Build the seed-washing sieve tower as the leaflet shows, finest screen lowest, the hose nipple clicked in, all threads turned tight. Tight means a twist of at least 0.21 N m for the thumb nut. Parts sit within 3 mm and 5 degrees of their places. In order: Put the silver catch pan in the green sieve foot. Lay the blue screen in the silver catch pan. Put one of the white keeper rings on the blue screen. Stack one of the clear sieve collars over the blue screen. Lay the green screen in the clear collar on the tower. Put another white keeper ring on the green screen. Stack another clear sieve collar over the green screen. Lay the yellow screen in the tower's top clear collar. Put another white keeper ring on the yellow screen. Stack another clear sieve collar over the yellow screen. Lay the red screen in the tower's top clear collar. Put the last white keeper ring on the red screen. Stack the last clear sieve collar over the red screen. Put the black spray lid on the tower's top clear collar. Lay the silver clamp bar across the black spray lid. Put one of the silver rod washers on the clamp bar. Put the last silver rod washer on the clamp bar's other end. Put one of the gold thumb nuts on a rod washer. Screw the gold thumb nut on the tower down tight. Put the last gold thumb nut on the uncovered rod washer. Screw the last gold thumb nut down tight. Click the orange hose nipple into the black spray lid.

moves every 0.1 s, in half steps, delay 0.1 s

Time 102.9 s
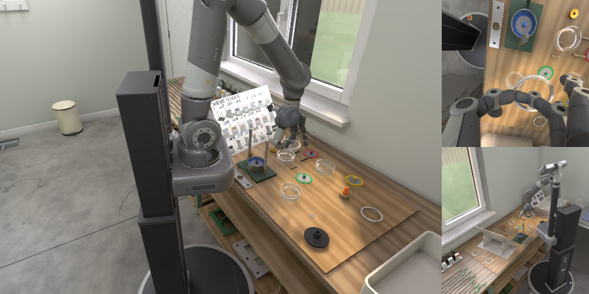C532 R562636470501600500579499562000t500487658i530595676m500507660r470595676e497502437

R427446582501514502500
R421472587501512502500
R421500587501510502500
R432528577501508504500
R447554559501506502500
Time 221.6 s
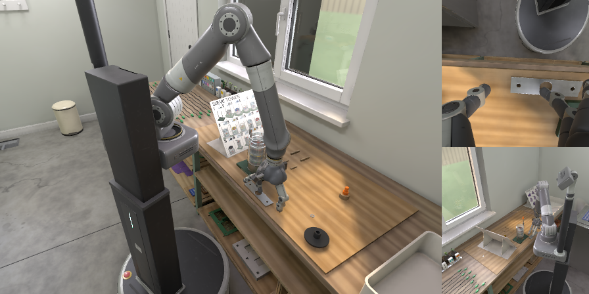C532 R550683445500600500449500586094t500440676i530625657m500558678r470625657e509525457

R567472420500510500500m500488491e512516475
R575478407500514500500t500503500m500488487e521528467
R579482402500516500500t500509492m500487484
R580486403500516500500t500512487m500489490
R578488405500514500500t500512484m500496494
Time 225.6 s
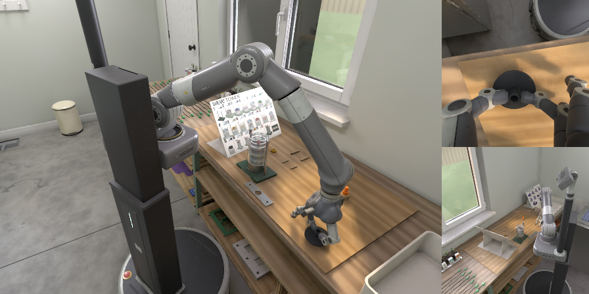C532 R584685403500600500468500595017t500477657i530602673m500517660r470602674e523549438

R481418544500504500500e468434546
R471412568498506501500i500497501
R465414584498508501500
R462418590501508502500
R460422592501510502500
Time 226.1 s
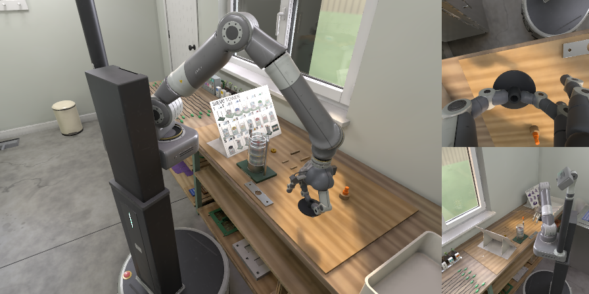C532 R578663419501600499472501596017t500477657i530595676m500517660r470599675e512531451

R461424593501512502500
R461424593501512502500
R461424593501512502500
R460424594501514504500
R460424594501514504500
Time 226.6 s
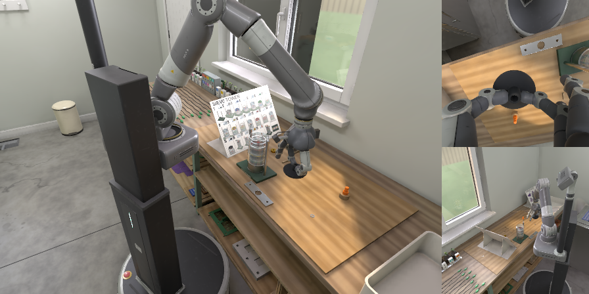C532 R567642444501600500483501599017t500477657i530595676m500517660r470599675e493514466

R461424596501514502500
R461424593501514502500
R461428596501512502500
R460436602501512502500
R456456607501514502500
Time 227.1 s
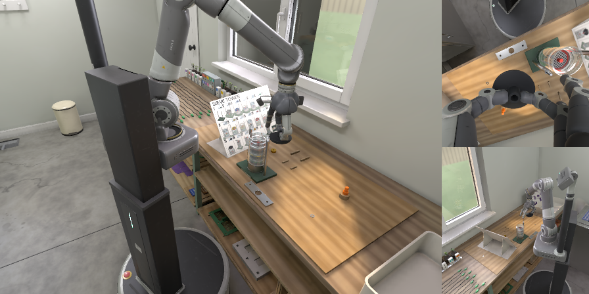C532 R556622470501600500496501600017t500477657i530595676m500517660r470599675e471505473

R453480610501514502500
R457512605499510503500
R461546596501508502500
R469570576501506502500
R478580550501504502500
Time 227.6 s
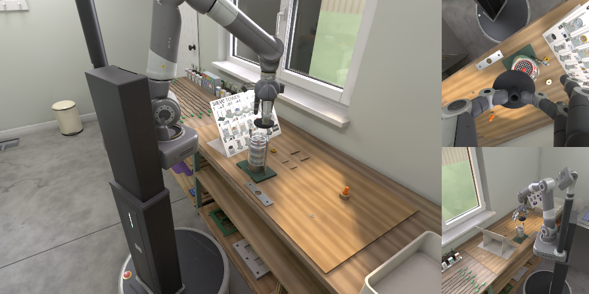C532 R544625498500600499507501600017t500477657i530595676m500517660r470599675e462503476

R489572527
R497550509
R498528501
hold
R500502500502500499500
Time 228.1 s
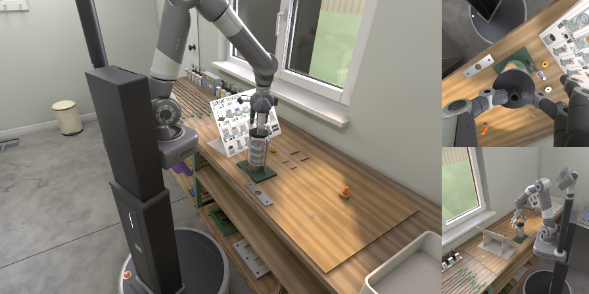C532 R542639503499600499508501600017t500477657i530595676m500517660r470599675e471505481

hold
hold
R502504499
R504510499
R503514501
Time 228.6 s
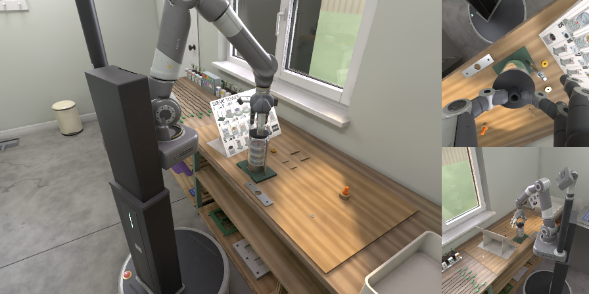C532 R542639503500600500508500600017t500477657i530595676m500517660r470599675e471505481

R500514500
R500512500
R500510500
hold
hold
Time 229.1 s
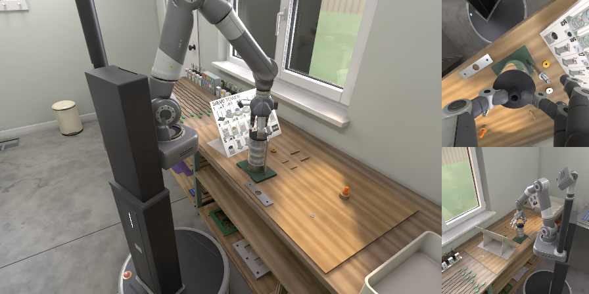C532 R543643503500600500508500600017t500477657i530595676m500517659r470599675e474506482

hold
Rt500504498m500493497
Rt500500499m500499500
Rt500498500m500501500
Rt500497500m500503500
Rt500497500m500504500
